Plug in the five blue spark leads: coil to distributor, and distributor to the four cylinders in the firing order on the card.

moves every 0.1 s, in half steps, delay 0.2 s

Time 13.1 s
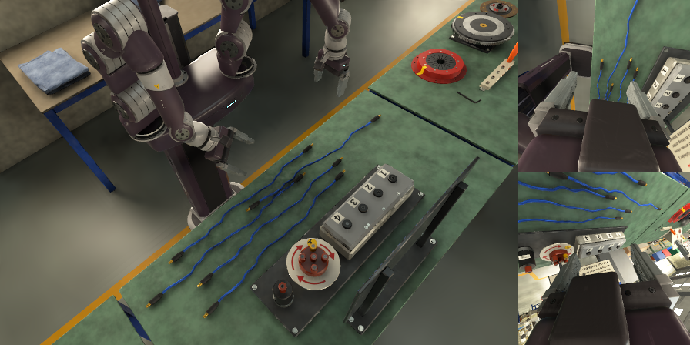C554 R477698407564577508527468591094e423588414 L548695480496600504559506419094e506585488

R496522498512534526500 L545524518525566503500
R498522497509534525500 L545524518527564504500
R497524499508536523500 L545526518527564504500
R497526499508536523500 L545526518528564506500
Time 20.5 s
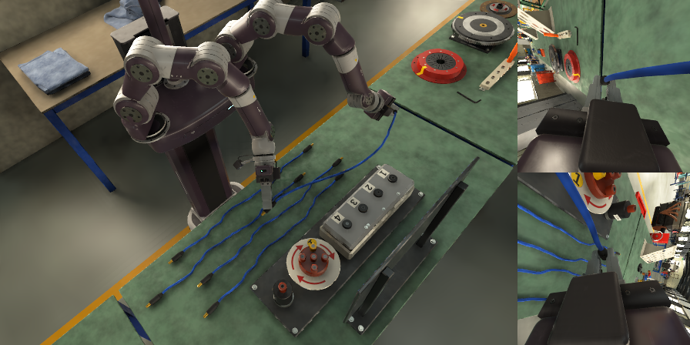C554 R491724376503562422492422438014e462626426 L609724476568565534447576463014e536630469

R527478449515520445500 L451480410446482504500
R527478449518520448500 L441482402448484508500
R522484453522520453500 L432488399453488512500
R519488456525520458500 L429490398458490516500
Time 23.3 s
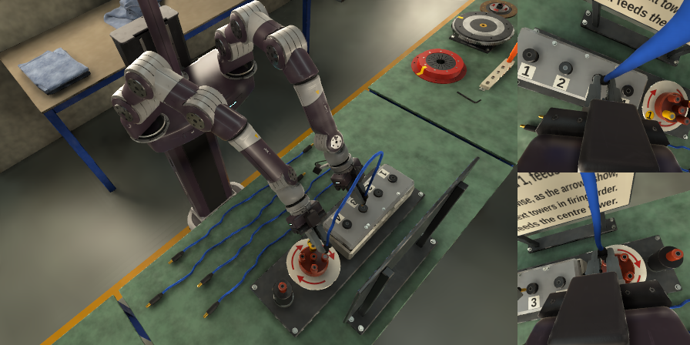C554 R530724342546566440421499438014e458638401 L564725383546582465440499420014e510627440

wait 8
R497500502 L499500503
R497506502 L501504504
R499508503 L501506504
R499510503 L501506504
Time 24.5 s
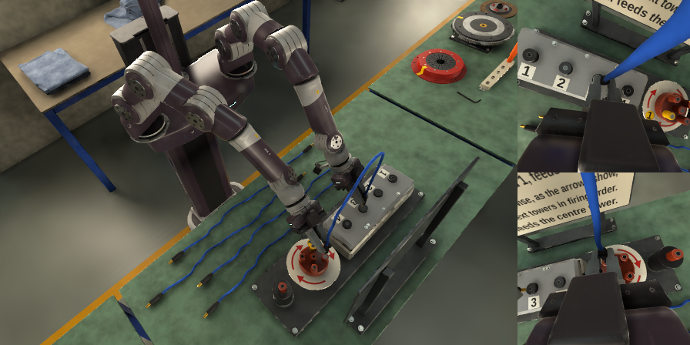C554 R530724342546566440421499438014e458639401 L565725383546582465440499420014e510627440

R498510504 L502506506
R498510504 L502508506
R498508504 L502506506
R497508502 L501506504
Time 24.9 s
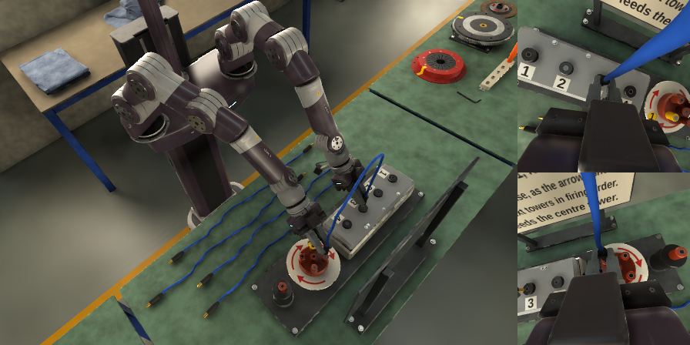C554 R530726342546566440421499438014e459641401 L565727383546582465440499420014e511628440

R498510501 L499506503
R498510501 L499508503
R498508501 L498506501
R497508502 L498506501
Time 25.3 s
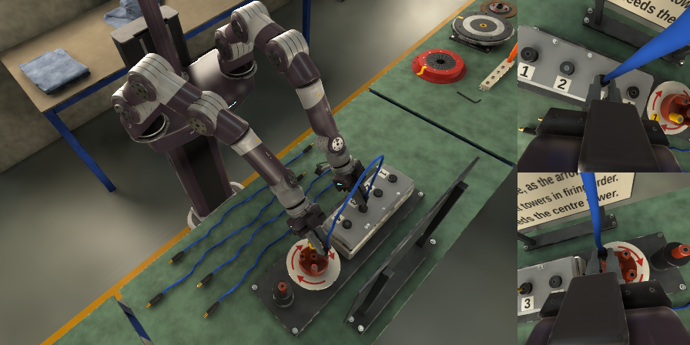C554 R530729342546566440421499438014e459643401 L566729384546582465440499420014e511630441

R497510502 L497508502
R498510501 L497510502
R497510502 L497510502
R495512503 L495512503
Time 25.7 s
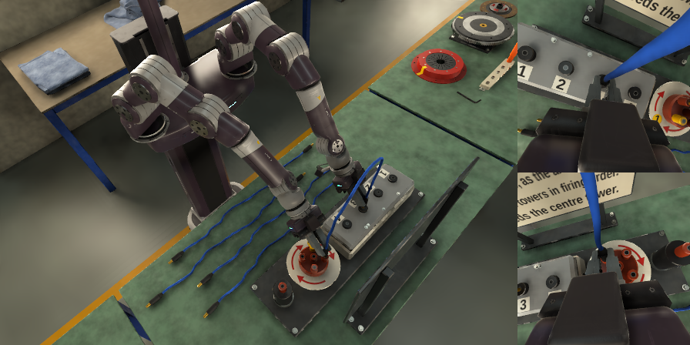C554 R530731342546566440421499438014e459645401 L566731384546582465440499420014e511632441

R497516502 L495516503
R497518502 L497518502
R497516502 L495516503
R497520502 L495520503
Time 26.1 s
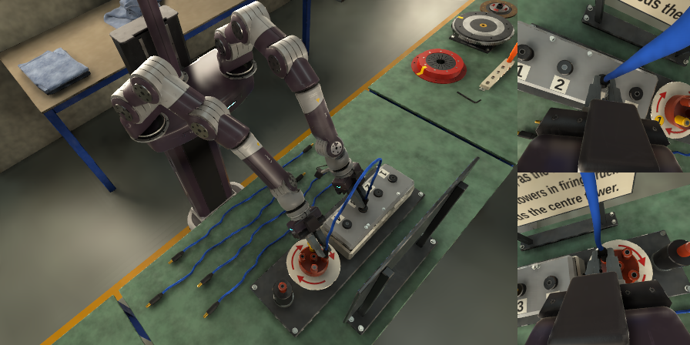C554 R530733342546565440421499438014e459647401 L566732384547581464440499420014e511635441

R497524502 L497524502
R497528502 L498528504e506512491
R497528502 L498530504e506512491
R497524502
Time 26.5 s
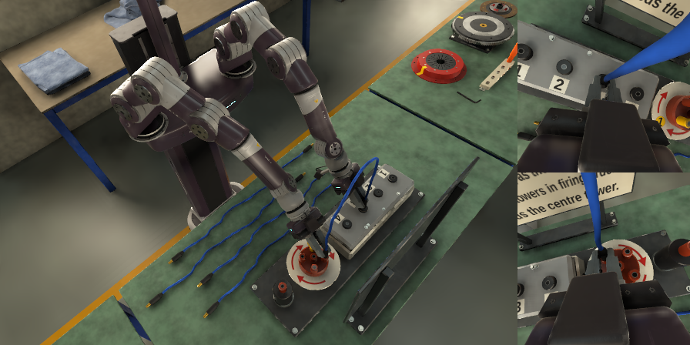C554 R530734342547564439421499438014e459649401 L566733384548580464440499420014e511636441

hold
hold
R497508502 L495508503
R497496502 L495496503
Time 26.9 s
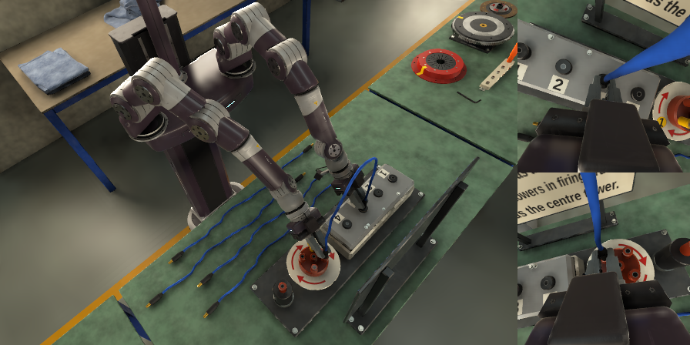C554 R530734342547564439421499438014e459650401 L566734384548580464440499420014e511637440

R497494502 L495492503
hold
hold
hold
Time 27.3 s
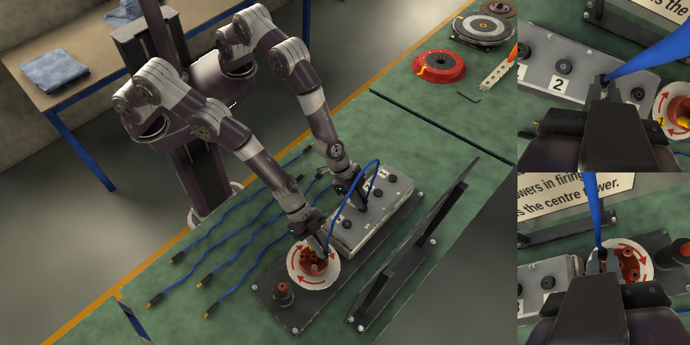C554 R531734342545566440421498438014e459647401 L566734384546582465440499420014e511634440

hold
hold
R495492503
R495490503
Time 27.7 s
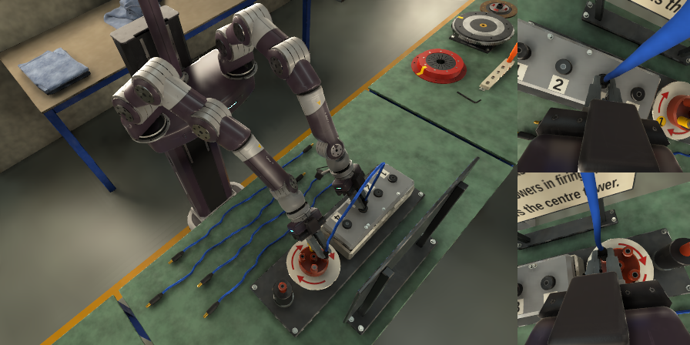C554 R531734342546566440421498438014e459648401 L566734384546582465440499420014e511634440

hold
hold
hold
hold
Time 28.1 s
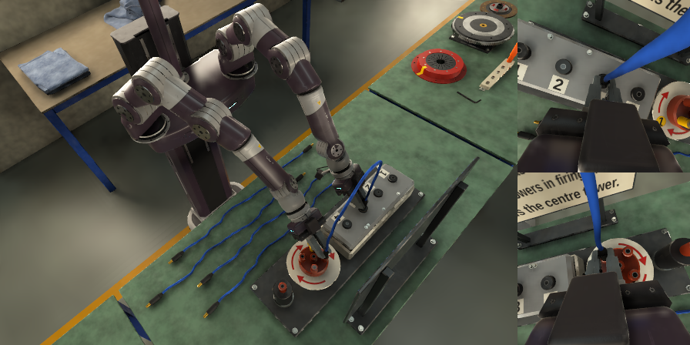C554 R531734342546566440421499438014e459647401 L566734384546582465440499420014e511634440

hold
hold
hold
R495496503 L495496503
hold
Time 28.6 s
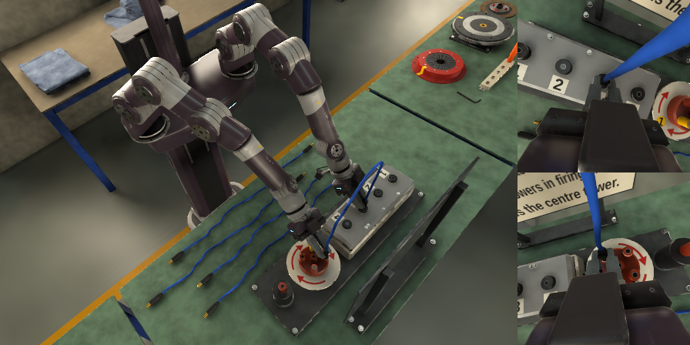C554 R531734342546566440421499438014e459647401 L566734384546582465440499420014e511634440

R495496503500500500500
hold
R497498502499500498500 L497498502
hold
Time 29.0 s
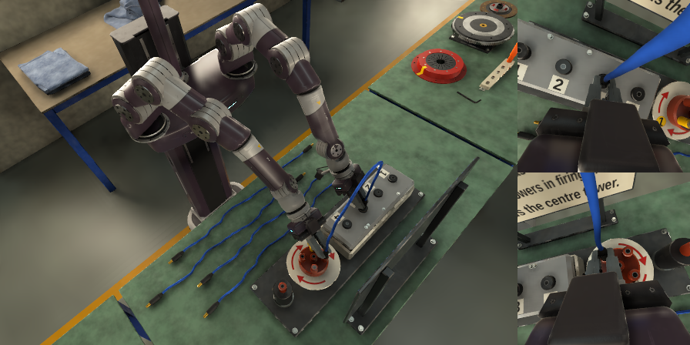C554 R531734342546566440421498438014e459648401 L566734384546582465440499420014e511635440

hold
hold
R498498501500500500510 L497498502500500500510
R498498501500500500508 L497498502500500500508
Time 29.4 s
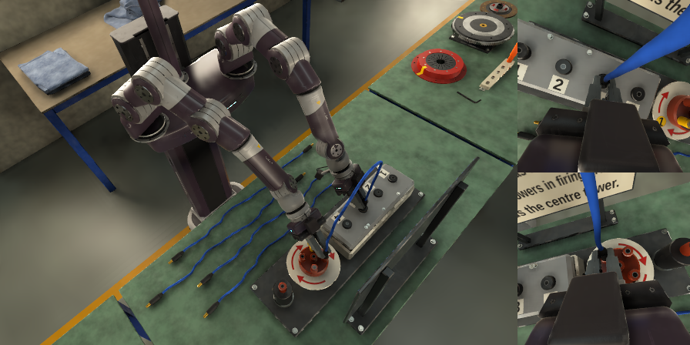C554 R531734342546565440421499438014e459648401 L566734384546582465440499420014e512635440

hold
R496500501
R491494504501500502500 L495496508
R472480516504500507500 L483482525504500502500
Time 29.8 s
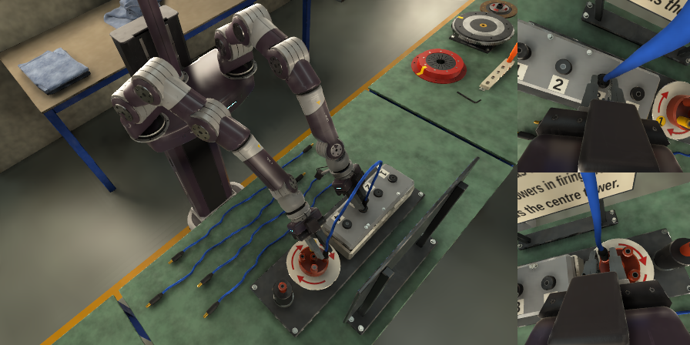C554 R531734342546565440421499438022e459648401 L566734384546582465440499420022e512635440

R451468524503500515500 L472468542512502500500
R443466518490496525500 L472468549525506486500
R439478509480490535500 L479476549536510472500
R440486499475486542500 L490486547545514466500
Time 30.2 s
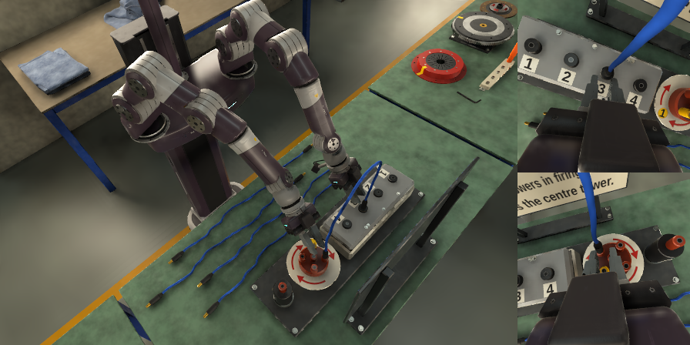C554 R522729345540569440423490437022e457638402 L562729391548583471439508422022e509627441

R437490491474486548500 L496490548550516467500
R431492485473488551500 L498492552552516471500
R424494482475488554500 L498492556554516472500
R418494480479488556500 L499494558555514478500
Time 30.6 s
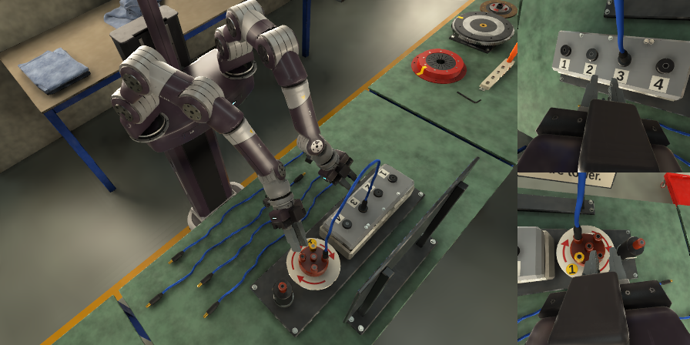C554 R511727344527568432436459434022e457633403 L561727399562578489436542435022e505625438

R413496473483488559536 L501496557555514486536
R410500468486490559500 L502500558554514491500
R408506464490492561500 L502504558553512497500
R408508464497492562500 L503508556553512504500
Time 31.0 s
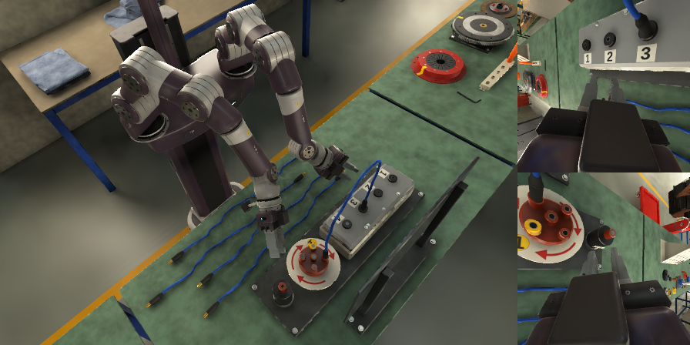C554 R494726339507565424466430437043e458630402 L561726411571569510437570465040e502626435

R406510461503492563500 L502512554551514509500
R407514460506492561500 L498514549548516514500
R406520458510494560500 L496518545548516519500
R409524459515492560500 L493522540546518523500
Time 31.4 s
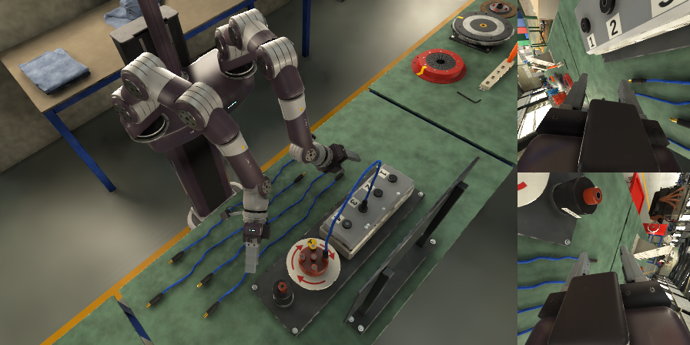C554 R475728330485562423504423437058e457631395 L562728422570566528432573500058e504629433

R416528459521492558500 L491526534544518527500
R423534462524490556500 L488532529543520529500
R429538465528486551500 L486536523541524533500
R440542470532484549500 L486540519539526534500
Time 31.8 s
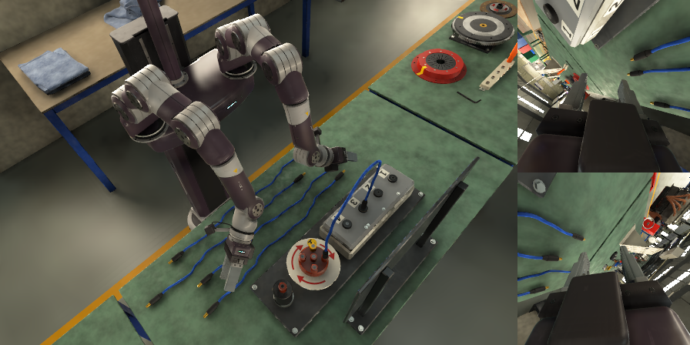C554 R458734321463560429538440429058e455637386 L560734430562567541422554531058e507633432

R453544476535482546500 L486542511536526536500
R464548481537478543500 L485548507532528539500
R474548486536476536500 L488548503526526536500
R484542494526480526500 L492542503516520525500
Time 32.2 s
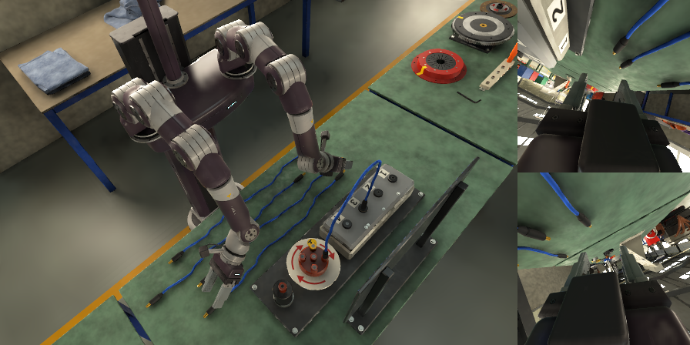C554 R446743315450561439562476425058e453646377 L557743432553570549420520557058e509641430

R493532500516488514500 L494532502508512516500
R497516502 L495516503
hold
hold
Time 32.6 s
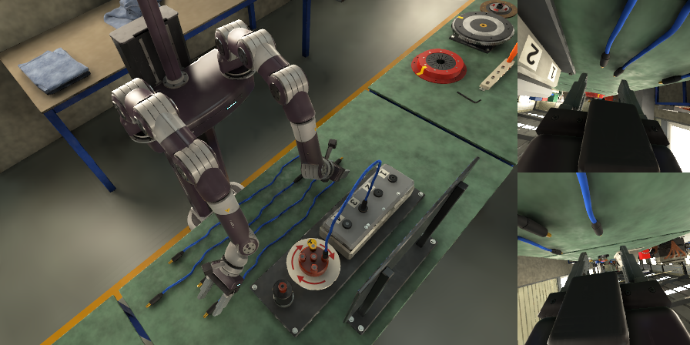C554 R443752313446563444573500431058e452655373 L556751432546573551426500568058e511648430

hold
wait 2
R499496503 L501498502
hold
R501496504
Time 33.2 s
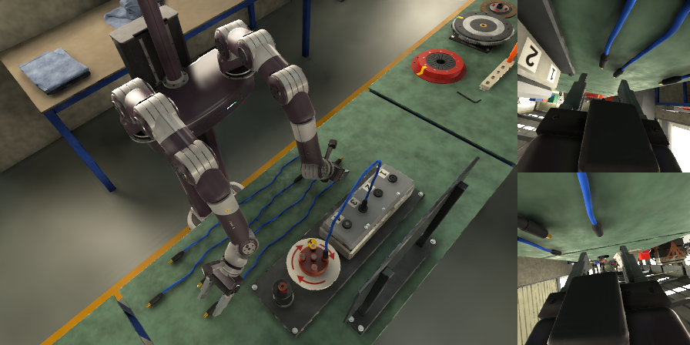C554 R443752313447563443573500431058e452656373 L556751432546573550426500568058e511649430

L499498503
hold
R498498501500498500469 L499498503500500500468
R497504502 L502504503500502500500
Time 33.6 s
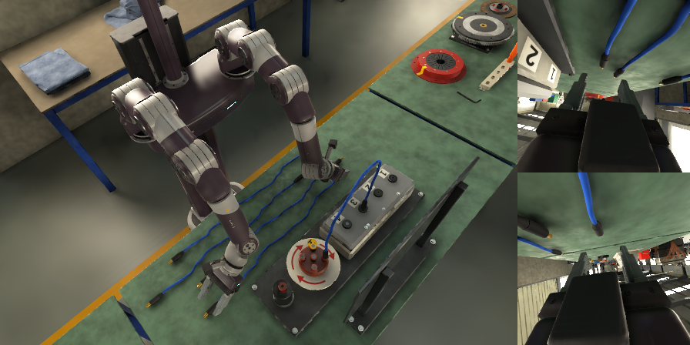C554 R443752313447563443573500431058e452655373 L556751432546573550426500568058e511649430

R492516503500500500500 L506512506502502499500
R492526503 L510522508503504498500
R494532502501502502500 L509528506503504498500
R497530502 L503530505
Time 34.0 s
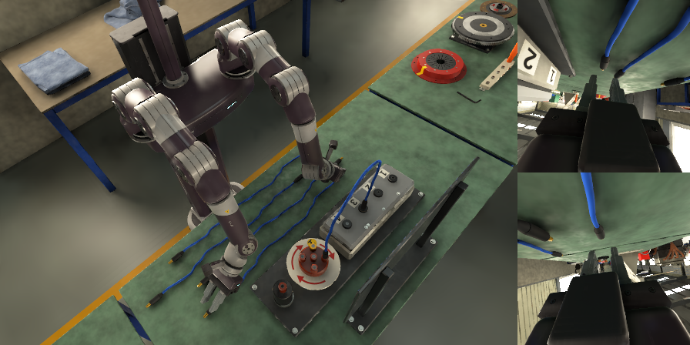C554 R442755314447563443573500432027e451658373 L557754433548572550428500569026e512652430

R497524502500500500500 L501524504
R499518503 L499520503
R499516503 L499516503
R499512503 L499512503
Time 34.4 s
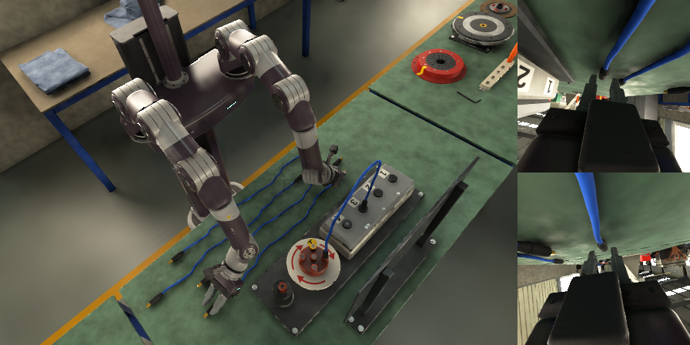C554 R442761313446563444573501431027e451663373 L558759434548571551428499569026e512657430

R498508501 L498508501
R498502501 L498504501
R499500503
hold
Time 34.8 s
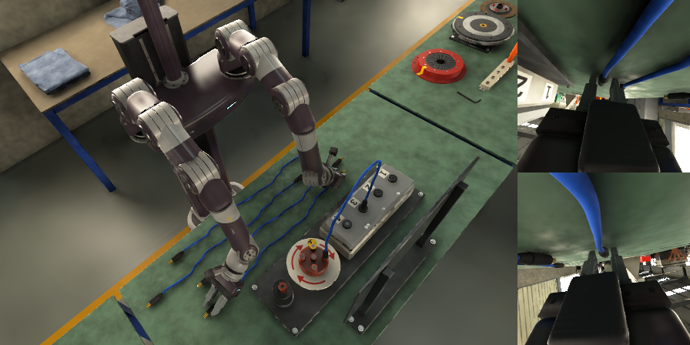C554 R442763313446563444573501431027e451667373 L558762433548571551428499570026e512660430

R499498503500500500473 L499498503500500500474
hold
hold
hold
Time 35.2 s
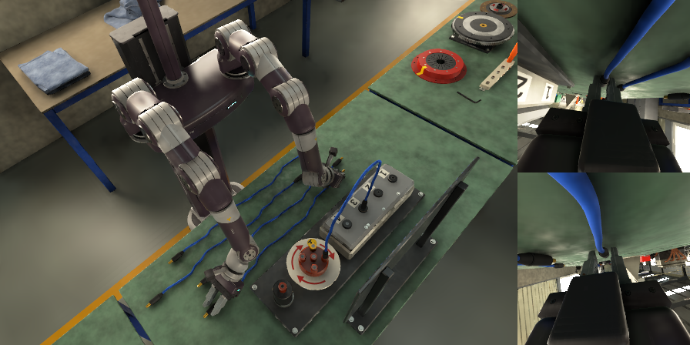C554 R442763313446563444573501431027e451667374 L558762433548571551428499570014e512660430

hold
hold
hold
hold
R499478503494504494500 L500478500496498491500
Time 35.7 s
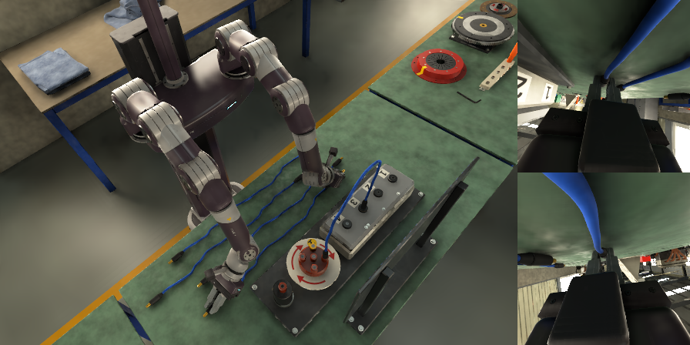C554 R442763314446563444573501431014e451667374 L558762434548571551428499570014e512660430

R501456502486508490500 L502458499492494481500
R507436503475514480500 L504440495481486471500
R510428505466520470500 L505432492471480462500
R515428505463522462500 L508432490464480459500
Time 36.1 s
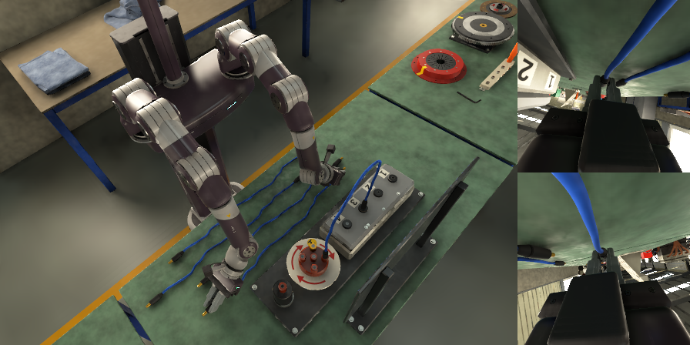C554 R443758313448562441570492429014e451663374 L558756433553569549426509567014e511657430

R515434505464520459500 L511438491461480461500
R517438504467520457500 L515442490455478465500
R517444504471520455500 L517446489453478468500
R518448502474520453500 L517448489450478471500
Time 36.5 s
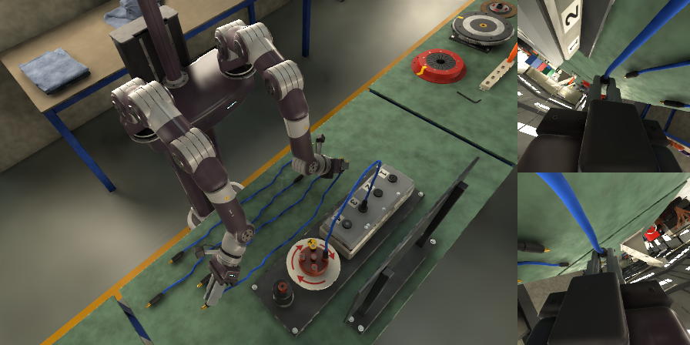C554 R446744314456559432552455427015e451649377 L560743431566563540426547548014e508645430

R518452502476520451500 L517452489449480473500
R521456503481520448500 L517456489450480478500
R523460506484520446500 L516462487448480482500
R527462509487520444500 L512464482445480485500
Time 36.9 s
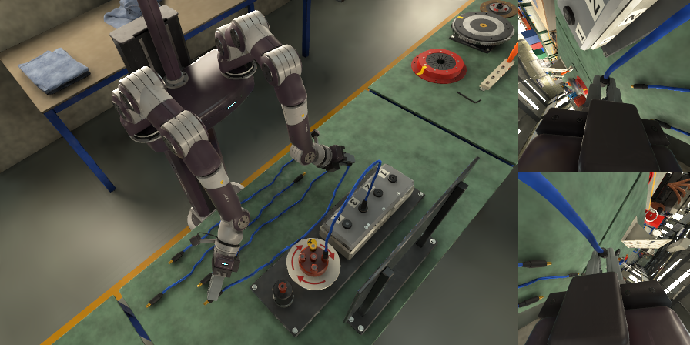C554 R450733314467560427520429433015e448638380 L564733428574561528434574515014e506635434

R531466511492518443500 L509466480443480489500
R538470514498518442500 L504470476442482495500
R541474516503518443500 L497474473444484498500
R549476521508518442500 L490476466444484505500
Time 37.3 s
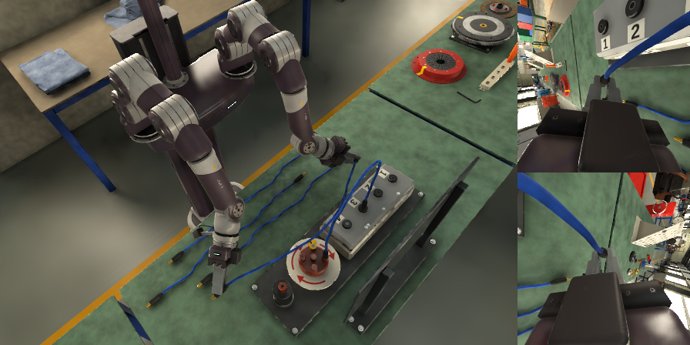C554 R457726316482564426480424439015e444629385 L567726424577562515443578474014e506629438

R552480526512518445500e490468511 L487480461444484510500
R559482528517518446500e494470509 L482482457445484514500
R567486530522516445500e494478509 L477486450445484519500
R573492536528516448500e494492506 L470490443449486524500e498478504
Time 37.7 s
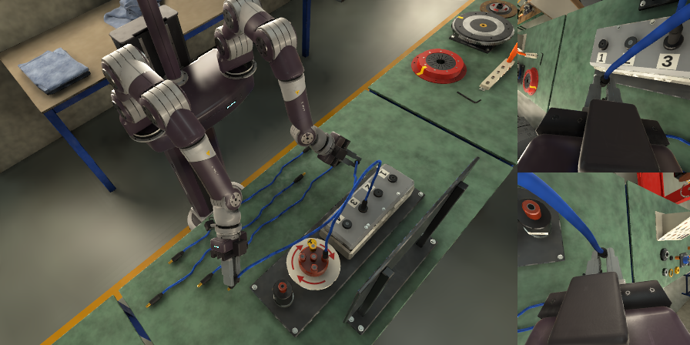C554 R467722321500573431443444440015e441622389 L565721416575567498446558439014e504622443

R580492539532514450500e502490503 L465492435451486527500
R593496544532510458500e518490495 L457498423457490530500e497492499
R605502548529502464500e534500494 L452504415463496527500e488508493
R612504544515490476500 L453504409474506515500
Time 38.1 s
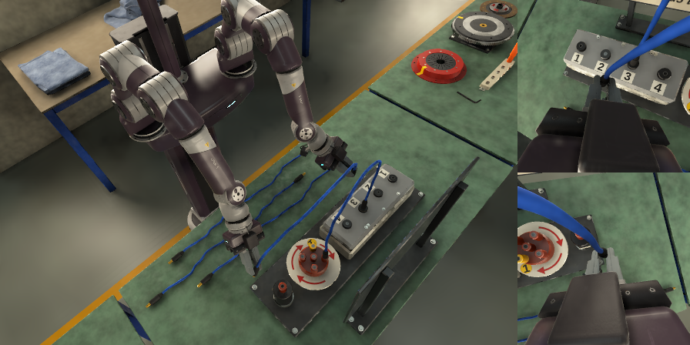C554 R483720328520582446421481441015e441619391 L559720403564574480448522418014e502618444

R613510539503482486500 L459510407485514503500
R613516527495482489500 L468516404488516496500
R607518511491484489500 L481520405488514496500
R579518494491490489500 L501518428488508496500
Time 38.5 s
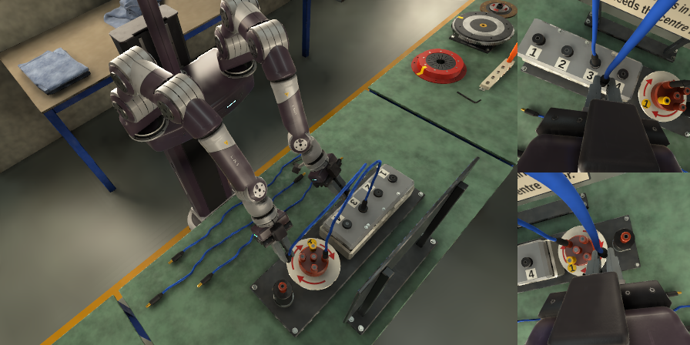C554 R506722337535582455424498436015e449621391 L550722384557575465443504418014e499622440

R547514481492496491500 L515514457491504497500
R521506484 L514506481495502496500
hold
L499496503499500498500
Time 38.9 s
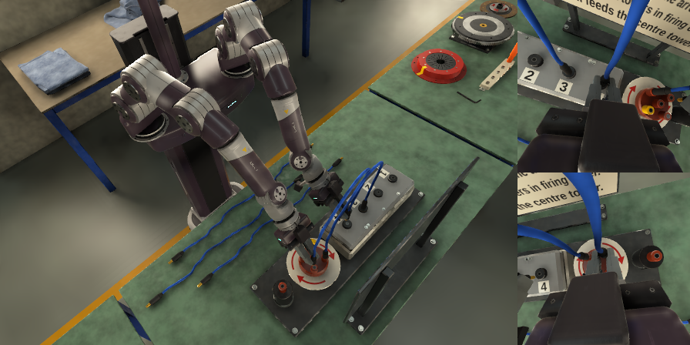C554 R521727335543578453427499432015e456632392 L552726370556571458440500420014e498631435

hold
hold
hold
hold
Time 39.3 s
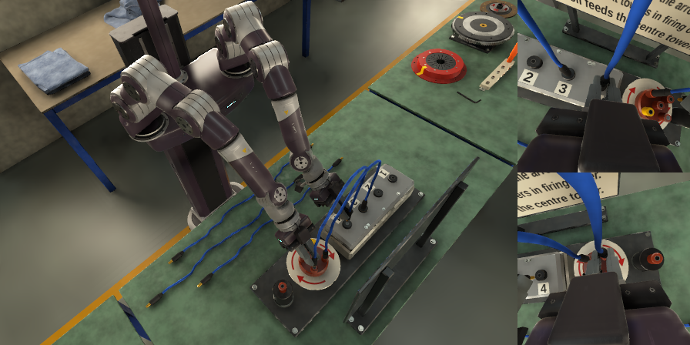C554 R521726335543577453427499432015e456633392 L552726370557570457440500420014e499632435

hold
hold
hold
hold
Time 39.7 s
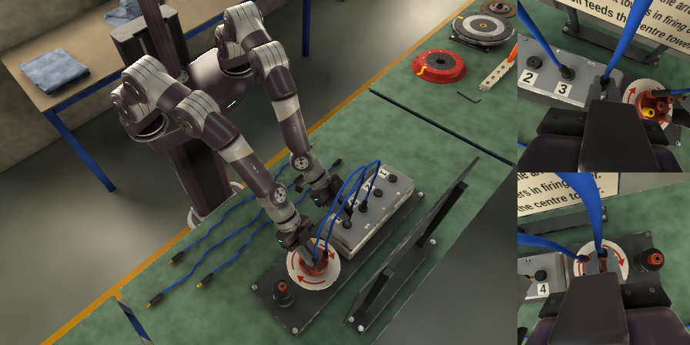C554 R521727334543577453427499431015e456633392 L552726370557570457440500420014e499633435

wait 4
R499498503 L498500501
R499502503 L498504501
R501508504 L499508503
R501510504 L499508503
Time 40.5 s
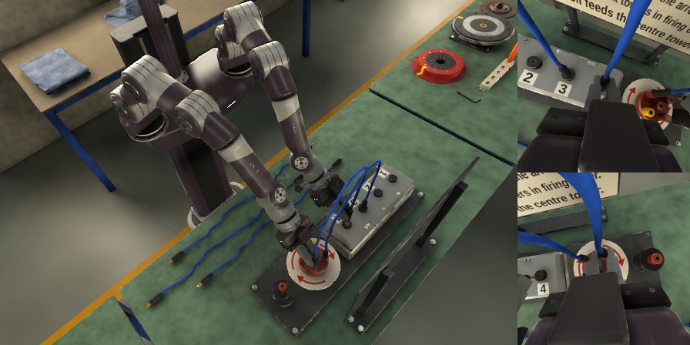C554 R521727334543577453427499431015e456633392 L552726370557570457440500420014e499633434

R499508503 L499510503
R497508502 L499510503
R497510502 L499508503
R499510503 L497508502
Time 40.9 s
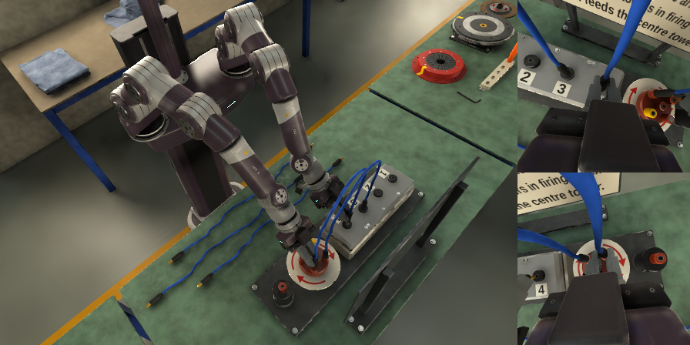C554 R522729335543577453427499431015e456635392 L552728370557570457440500420014e499635434

R499510503 L497510502
R498508501 L499510503
R498508501 L499512503
R498512501 L498514504
